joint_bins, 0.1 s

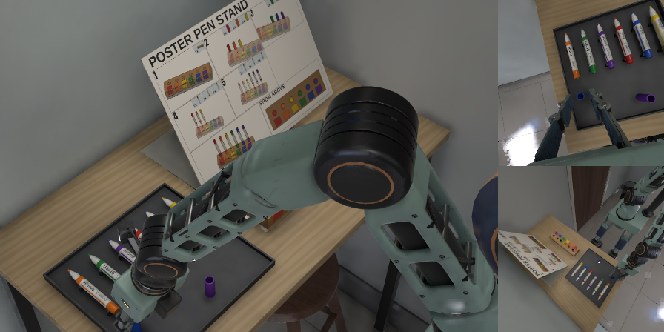R joints -42 24 -15 120 -10 19 38, 484 200 62, 34 1 -94, 0 -100 -1, 38. Torso joints 296. Camera -75 555 1067, 46 -52 -72, -75 -67 0

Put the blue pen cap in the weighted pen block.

128 128 128 128 128 127 128 71 128
